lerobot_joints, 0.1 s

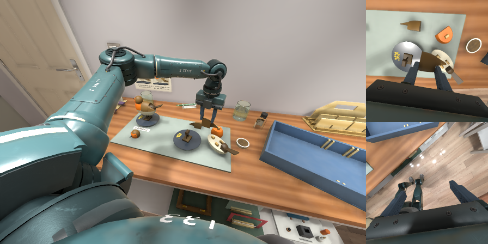R joints -17 119 41 111 -57 98 -142, 354 -325 319, 0 0 -100, 0 -100 0, 110. L joints 107 40 -108 86 -77 84 53, 521 222 159, 0 1 -100, 16 -99 -1, 40. Torso joints 466. Base. Head 36 39. Camera 99 51 491, 63 46 -62, 59 -81 0
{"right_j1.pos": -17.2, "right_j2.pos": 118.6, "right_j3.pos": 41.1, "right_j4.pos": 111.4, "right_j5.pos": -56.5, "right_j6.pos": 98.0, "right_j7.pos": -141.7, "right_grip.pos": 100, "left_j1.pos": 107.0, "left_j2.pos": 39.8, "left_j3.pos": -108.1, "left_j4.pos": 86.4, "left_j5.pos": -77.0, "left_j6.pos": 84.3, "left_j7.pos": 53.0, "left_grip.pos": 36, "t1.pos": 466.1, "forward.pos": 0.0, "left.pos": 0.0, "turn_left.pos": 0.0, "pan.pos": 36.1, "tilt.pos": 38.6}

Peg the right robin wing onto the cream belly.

{"right_j1.pos": -17.2, "right_j2.pos": 118.6, "right_j3.pos": 41.2, "right_j4.pos": 111.3, "right_j5.pos": -56.5, "right_j6.pos": 98.1, "right_j7.pos": -141.8, "right_grip.pos": 100, "left_j1.pos": 107.0, "left_j2.pos": 33.2, "left_j3.pos": -107.0, "left_j4.pos": 84.3, "left_j5.pos": -75.7, "left_j6.pos": 84.3, "left_j7.pos": 34.4, "left_grip.pos": 25, "t1.pos": 465.6, "forward.pos": -0.1, "left.pos": 0.0, "turn_left.pos": 0.0, "pan.pos": 36.0, "tilt.pos": 38.6}
